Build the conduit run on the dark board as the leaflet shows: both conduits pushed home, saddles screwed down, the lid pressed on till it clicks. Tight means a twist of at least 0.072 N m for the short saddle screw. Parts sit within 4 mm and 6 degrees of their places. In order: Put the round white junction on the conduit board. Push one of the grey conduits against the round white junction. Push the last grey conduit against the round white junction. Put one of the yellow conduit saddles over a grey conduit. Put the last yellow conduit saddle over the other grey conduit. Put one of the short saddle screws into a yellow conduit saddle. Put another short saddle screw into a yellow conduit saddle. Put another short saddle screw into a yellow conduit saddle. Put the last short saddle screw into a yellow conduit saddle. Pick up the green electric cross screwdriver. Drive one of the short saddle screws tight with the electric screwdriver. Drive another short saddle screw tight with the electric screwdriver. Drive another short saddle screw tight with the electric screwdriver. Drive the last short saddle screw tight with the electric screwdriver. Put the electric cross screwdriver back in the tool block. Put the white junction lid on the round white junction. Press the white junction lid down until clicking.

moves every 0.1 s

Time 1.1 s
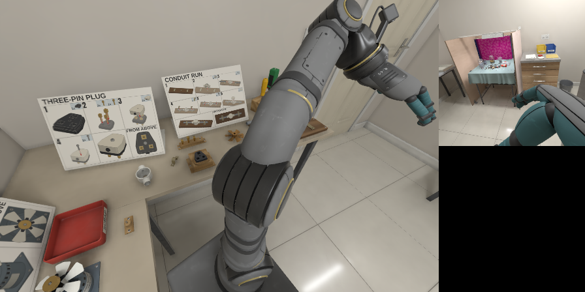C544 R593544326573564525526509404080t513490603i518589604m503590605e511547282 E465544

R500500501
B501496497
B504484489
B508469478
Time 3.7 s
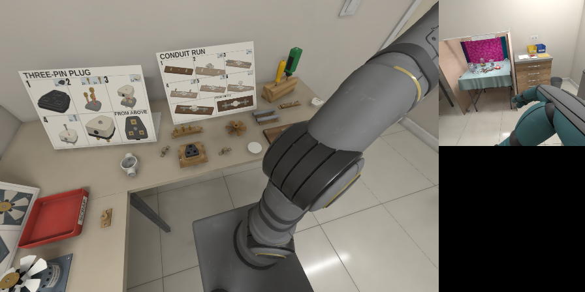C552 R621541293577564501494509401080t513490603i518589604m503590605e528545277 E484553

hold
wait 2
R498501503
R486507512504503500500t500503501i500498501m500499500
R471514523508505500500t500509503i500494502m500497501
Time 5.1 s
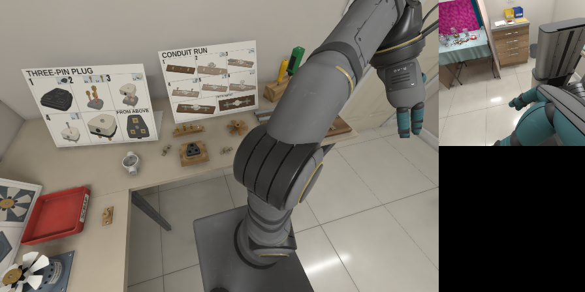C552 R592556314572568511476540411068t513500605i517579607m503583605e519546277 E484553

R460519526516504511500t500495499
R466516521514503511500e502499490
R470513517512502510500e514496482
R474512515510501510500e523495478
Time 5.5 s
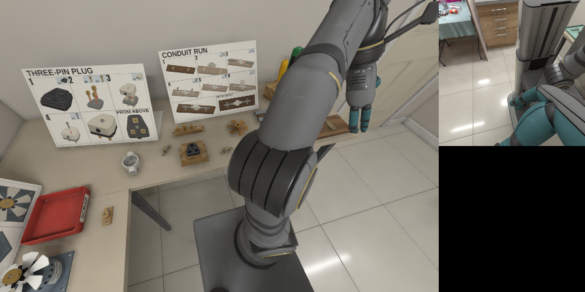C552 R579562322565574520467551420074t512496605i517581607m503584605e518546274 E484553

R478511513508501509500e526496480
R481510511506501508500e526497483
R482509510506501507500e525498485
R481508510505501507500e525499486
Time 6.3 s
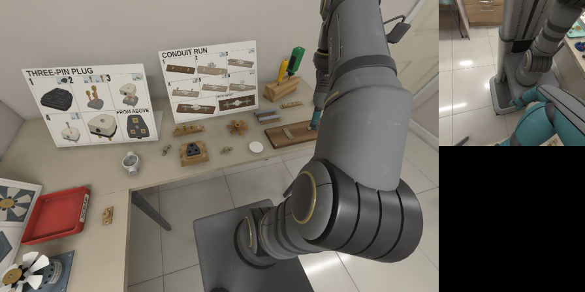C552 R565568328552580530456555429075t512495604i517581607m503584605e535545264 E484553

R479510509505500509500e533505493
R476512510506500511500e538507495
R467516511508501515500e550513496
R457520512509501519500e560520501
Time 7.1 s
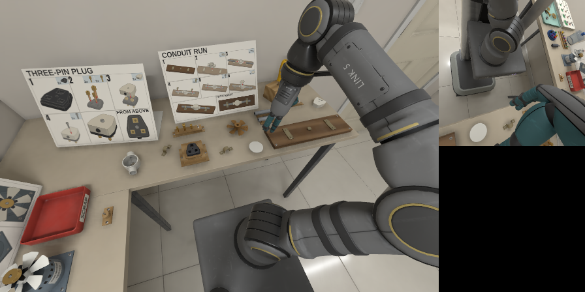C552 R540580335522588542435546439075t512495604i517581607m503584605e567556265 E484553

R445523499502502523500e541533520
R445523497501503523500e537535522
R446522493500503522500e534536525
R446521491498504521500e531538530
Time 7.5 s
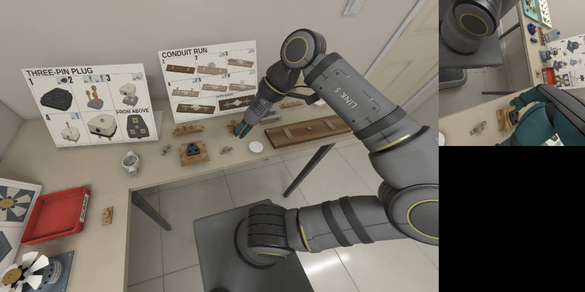C552 R521588334501590543424529442075t512495604i517581607m503584605e580567272 E484553

R446521488497504519500e526539533
R446521486496505517500e519534532
R446521485496505516500e511527528
R446521485495506514500e505519526
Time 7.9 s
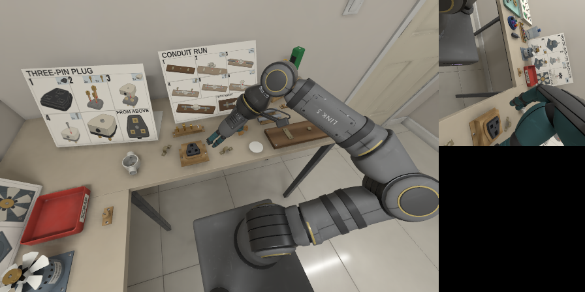C552 R505595330488591539417513445075t512495604i517581607m503584605e587578283 E484553

R447521484495506513500e500510521
R447521484495507511500e495505524
R446520484495507509500e490496523
R446520485495508507500e485492526
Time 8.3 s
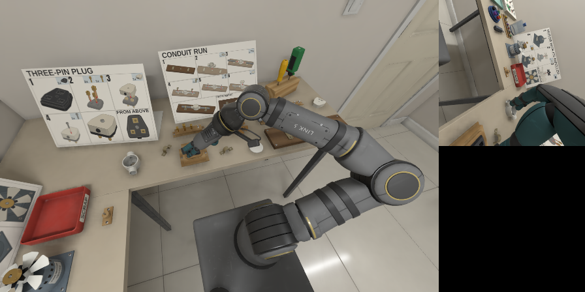C552 R485603324478591534412497452075t512495604i517581607m503584605e586580291 E484553

R445521485496508506500e479486526
R452518486497507505500e479487525
R468512490e485491517
hold
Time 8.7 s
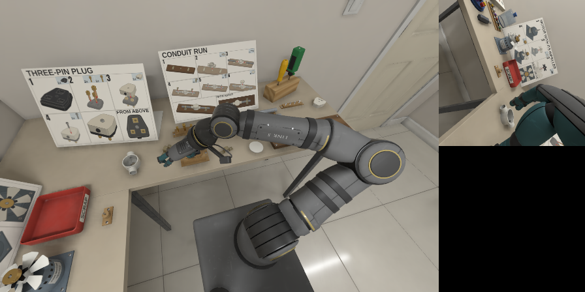C552 R470609319476592531409491459075t512495604i517581607m503584605e579575299 E484553

hold
hold
hold
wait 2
R500499502
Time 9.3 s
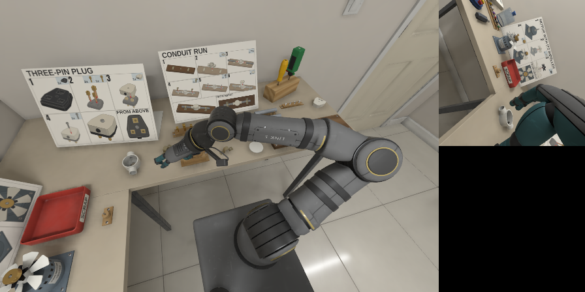C552 R468610318475591532409489460075t512495604i517581607m503584605e579575299 E484553

hold
R500499502
hold
hold
B498502500
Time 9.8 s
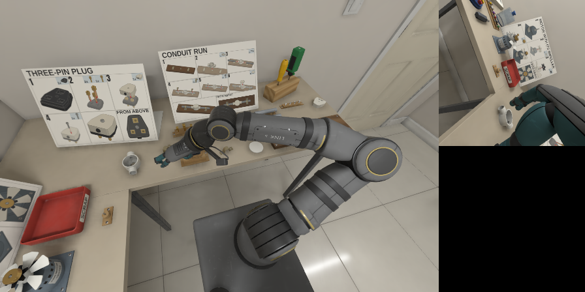C552 R468609319475591532409489460075t512495604i517581607m503584605e578575300 E484553

B490509500
B479520500
B469529501
B464533501
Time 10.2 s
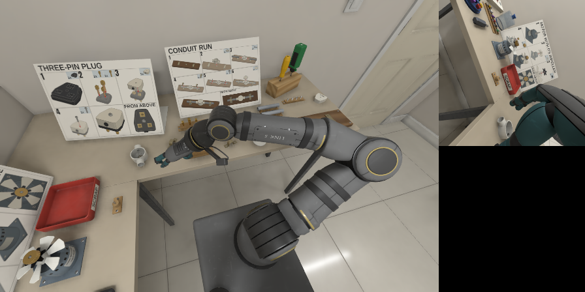C554 R467611317475592532409489460075t512495604i517581607m503584605e577577297 E484553

B467531501
B475523501
R501500503 B488512501
hold
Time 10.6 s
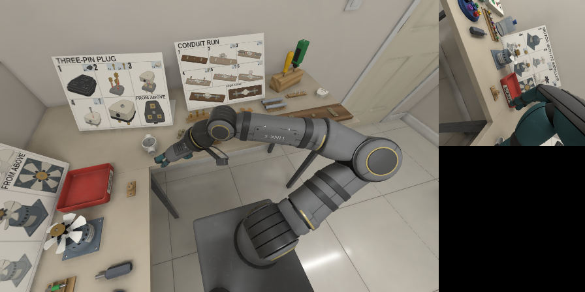C553 R468609321476591532409490461075t512495604i517581607m503584605e579575301 E484553

hold
hold
hold
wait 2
R500499500
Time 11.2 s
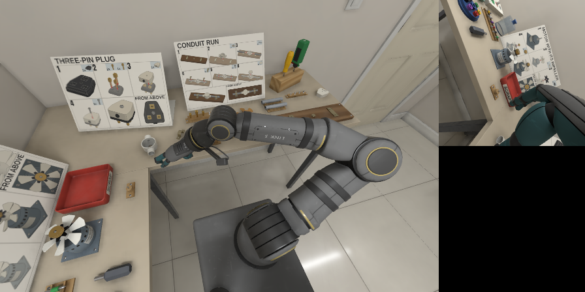C553 R465609323475591532409489460075t512495604i517581607m503584605e575575303 E484553

R496497498501499502500
R490493494502497504500
R481487488504495508500
R473480481506492512500
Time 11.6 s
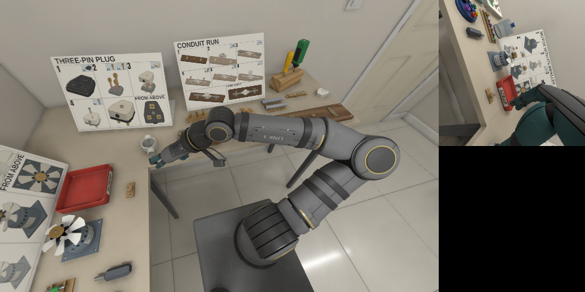C553 R462607321471590533410487458075t512495604i517581607m503584605e574575304 E484553

R466472475510490518500
R461464472515486522500
R460456475524484527500e490494506
R461446480535481532500e491495505
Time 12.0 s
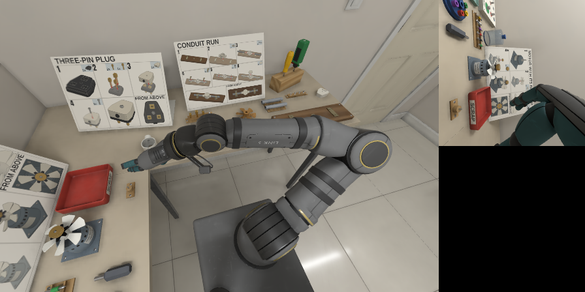C553 R447594312443571543424475440075t512495604i517581606m503584605e571573307 E484553

R466435487550480538500e494496503
R474423492565481542500
R485417496577485544500
R499416497586490543500e503502498
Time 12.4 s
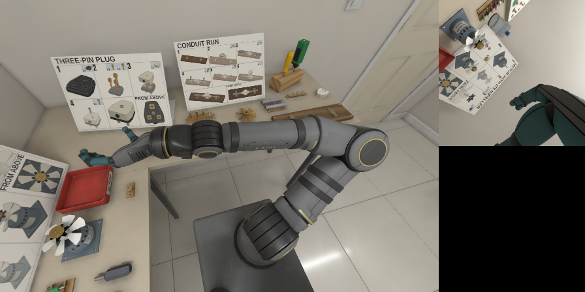C553 R438571310417511555444494417075t513495604i517581606m503584605e569572308 E484553

R512423498593497542500e506503495
R523432496597503540500e508504493
R530445491600508539500e510503491
R535461482603510538500e510503490
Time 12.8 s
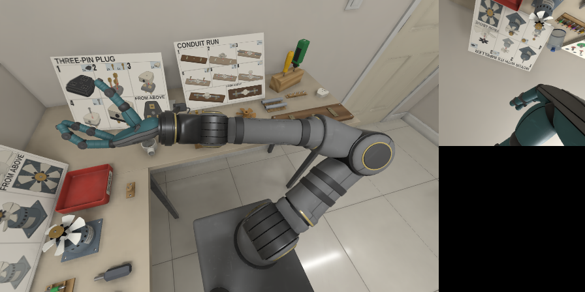C553 R445543306436424507431553451075t513495604i517581606m503584605e571573306 E484553

R536479471605510537500
R533499463607508535500
R527517460608506532500e504498491
R519533464607503529500e501496492
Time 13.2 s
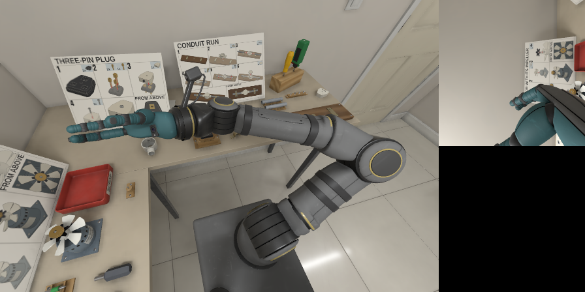C553 R456543291461449423409536523075t513495604i517581606m503584605e574573302 E484553

R513544474604500525500e499494493
R509551489600497521500e497492493
R508553504596494517500e497492493
R509551519591492513500e497492493
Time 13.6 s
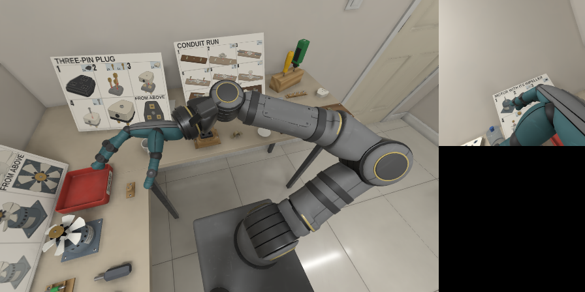C553 R460562287465542416407478528075t513495604i517581606m503584605e574571300 E484553

R510545531585490508500e497492492
R511537540578489504500e497492493
R511529545570488500500
R511521547562489498500
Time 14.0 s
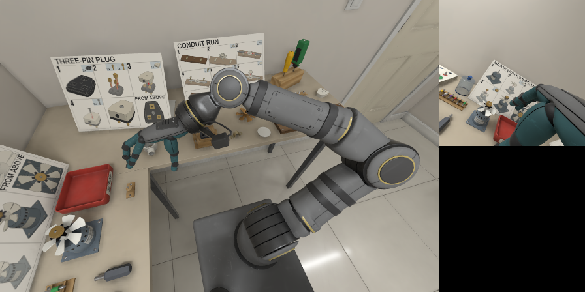C553 R463577301468591475407464488075t513495604i517581606m503584605e573569297 E484553

R512514545554490496500
R512508541545491495500e498496495
R511503534537493494500e498497497
R508501527528495494500
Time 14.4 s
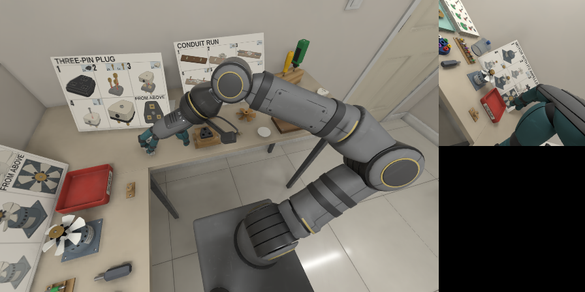C553 R467580316473594520408482464075t513495604i517581606m503584605e572568296 E484553

R506499519519497496500
R503499511511498497500
R502499505505499499500
hold
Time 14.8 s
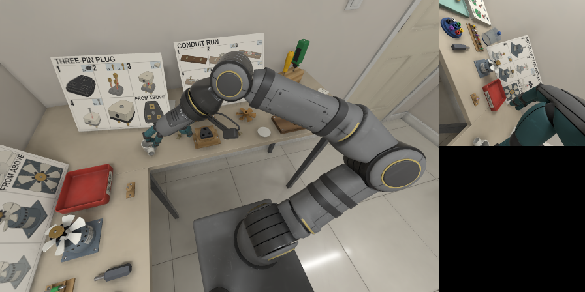C553 R468579320476592532409490460075t513495604i517581606m503584605e572567295 E484553

R500500501
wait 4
R500500500
hold
hold
R490509510
R481517519
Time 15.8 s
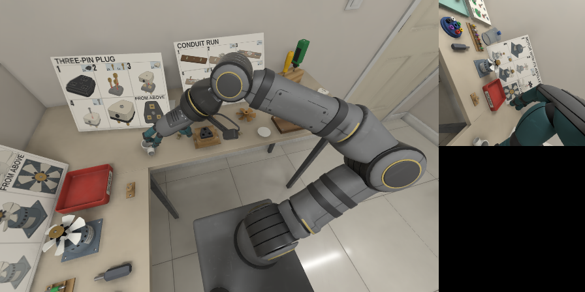C553 R468580320475591532409489460075t513495604i517581606m503584605e572567295 E484553

R473524526
R471526529
R470526529
R470526529e474492521
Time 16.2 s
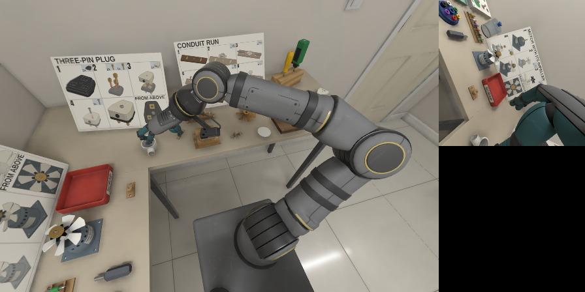C553 R460587327476592532409490460075t513495604i517581606m503584605e565563300 E484553

R470526529
R470526529
R470527530
R469526530
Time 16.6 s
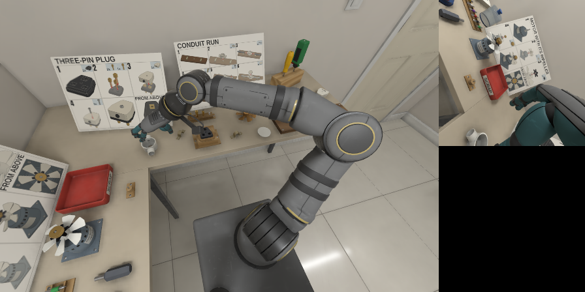C553 R449597338476592532409490460075t513495604i517581606m503584605e556561307 E484553

R469526530
R470526529
R470526529
R470526529
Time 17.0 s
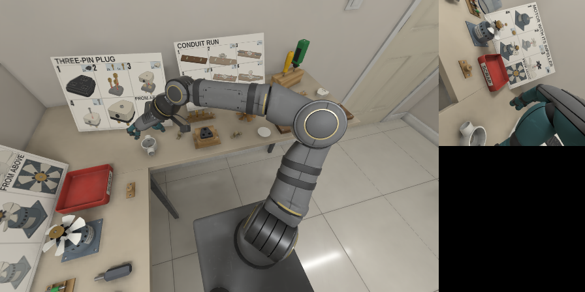C553 R439606347476592532409490460075t513495604i517581606m503584605e545562315 E484553

R470526529
R472525528
R480518520
R489510511
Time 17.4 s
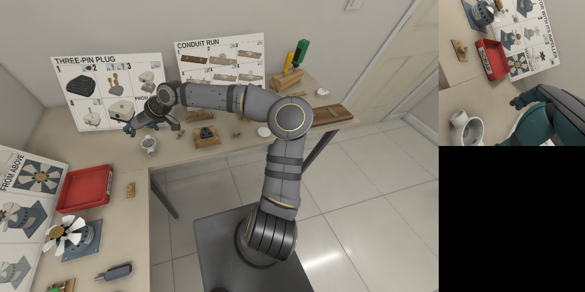C553 R429614356476592532409490460075t513495604i517581606m503584605e536567323 E484553

hold
hold
hold
R499510502
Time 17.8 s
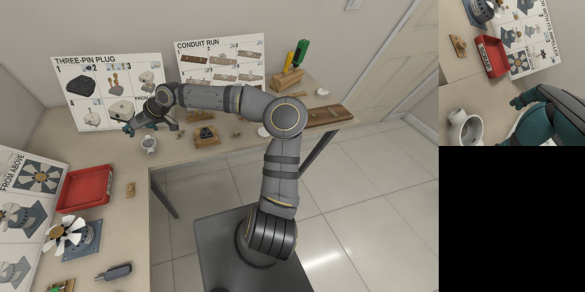C553 R428615357476592532409490460075t513495604i517581606m503584605e534568324 E484553

R498521503
R497530503499501500500
R497533503
R497533503
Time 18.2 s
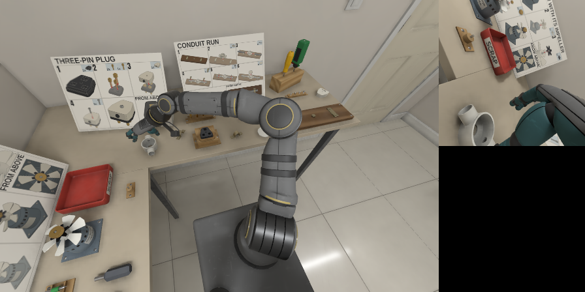C553 R427624358476592532408490461075t513495604i517581606m503584605e533570326 E484553

R497533504500501501500
R496530504
R496527506
R495523506
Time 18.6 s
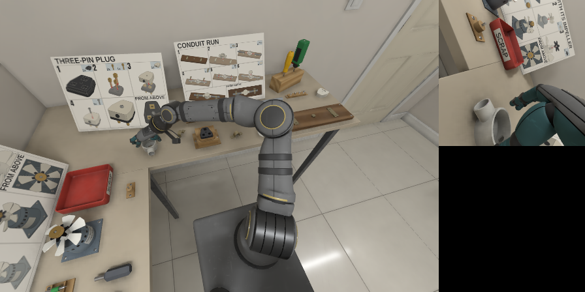C553 R426635359476592532408489462075t513495604i517581606m503584605e532574329 E484553

R496520507
R497514505
R499507503
hold
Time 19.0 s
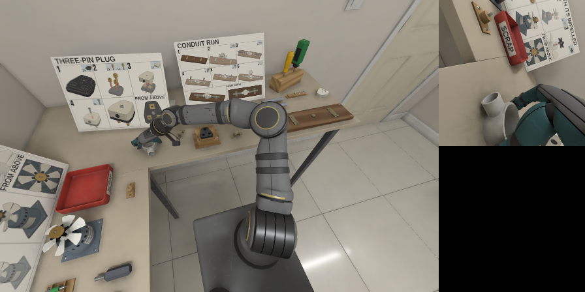C553 R425639361476592532408489462075t513495604i517581606m503584605e530577331 E484553

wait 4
R501499500
hold
hold
Rt500506500i500500499m500494500
Rt500511500i500495499m500489500
Rt500512500i500495499m500488500
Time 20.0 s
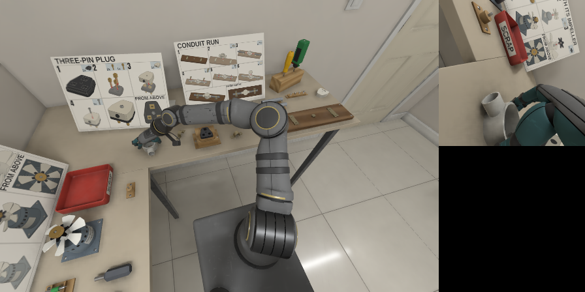C553 R425639361476592532408489462066t513500605i517579607m503578605e530577331 E484553

Rt500505500m500495500
Rt500504500i501494499m500495500
Ri500502500m500499500
Rt500509500i500500501m500497500
Rt501515499i500496500m500496499
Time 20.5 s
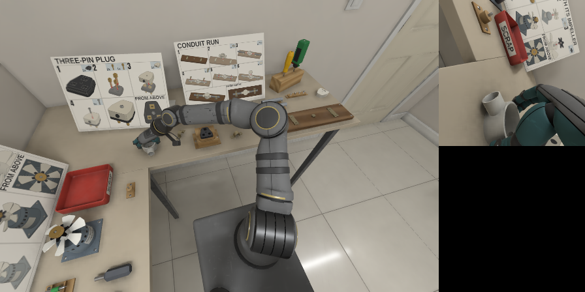C553 R425639361476592532408489462054t513508605i518575606m503573605e530577331 E484553

R500496500i500494500m500495499
R500491500t500514499i500493500m500491499
R501481500t500514498i500493500m500490499
R501471500
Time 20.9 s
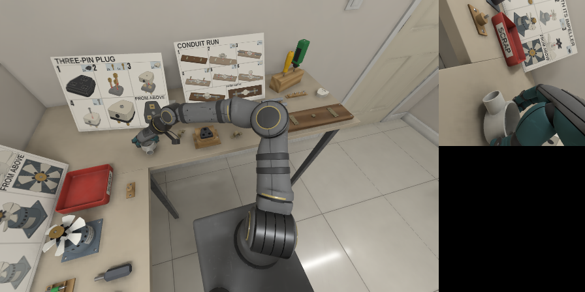C553 R425636361476592532408489462052t513509605i518574606m503572605e530576330 E484553

R501469500
R500478500t500515498m501492499
R500489500
hold
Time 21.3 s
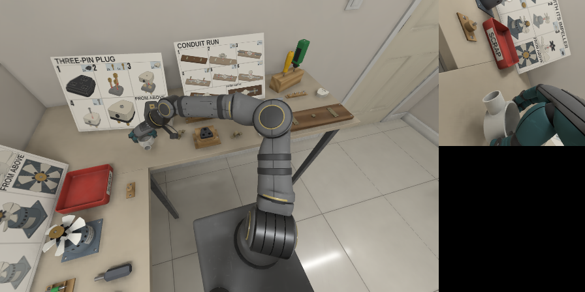C553 R425629361476592532408489462051t513509604i518573606m504572605e531574329 E484553

hold
hold
R521491505500505500500
R540481510500511500500
R557473513500515500500
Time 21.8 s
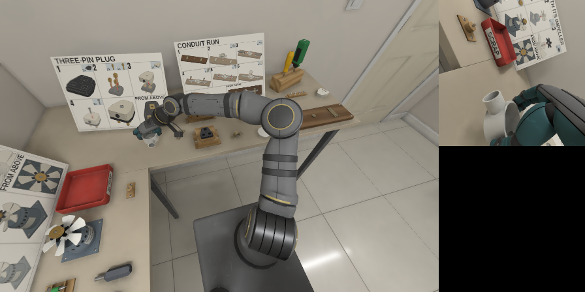C553 R433625363478591534406489468051t513509604i518573606m504572605e535571326 E484553

R562472514500516499500
R563473514500516499500
R564474515500517499500
R564476515500517499500
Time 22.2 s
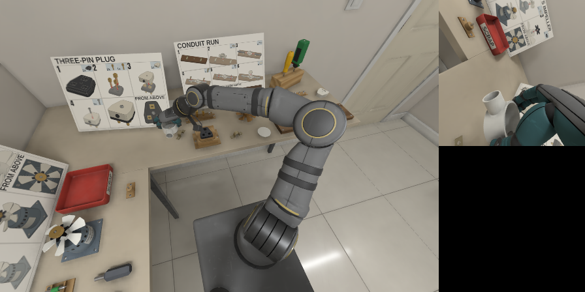C553 R450617367484591537402489484051t513509604i518573606m504572605e549563315 E484553

R565478515500517499500
R566481515500517500500
R567484516500517500500
R567486516500518500500
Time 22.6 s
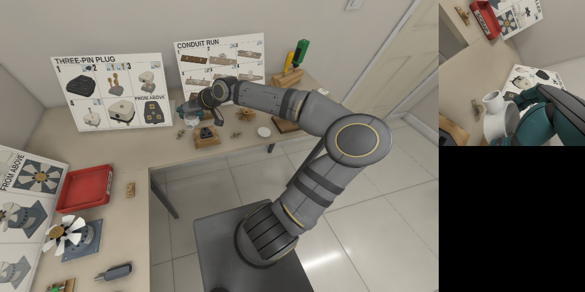C553 R475610373492591540401489506051t513509604i518573606m504572605e559560302 E484553

R567489516499518499500
R568492516499518499500
R568495517500518499500
R568497517500518500500
